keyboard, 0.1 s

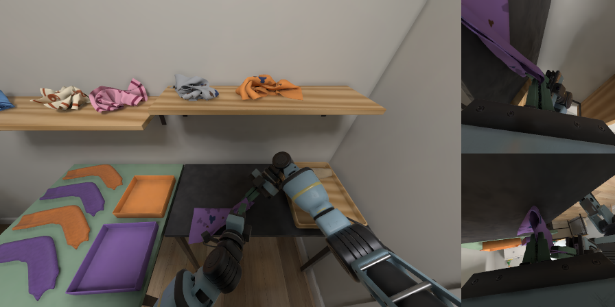R 58 540 322, -69 59 -42, 51 -1 -86, 3. L 45 509 277, 31 29 91, 1 -95 30, 3. Base. Head 0 42. Camera 608, 0 67 74, 100 0 0

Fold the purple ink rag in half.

L> z19
